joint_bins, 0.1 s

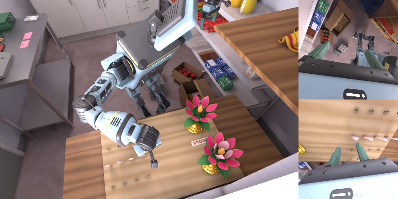R joints 147 57 -114 86 -70 100 36, 507 -406 147, -15 3 -99, -18 -98 0, 48. L joints 64 129 11 124 148 -107 34, 213 362 341, 0 0 -100, 0 -100 0, 110. Torso joints 393. Base. Camera 737 -523 890, -49 34 -81, 65 76 -7

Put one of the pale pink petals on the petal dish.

124 134 127 130 126 122 139 110 128 128 128 128 128 128 128 255 128 128 128 128
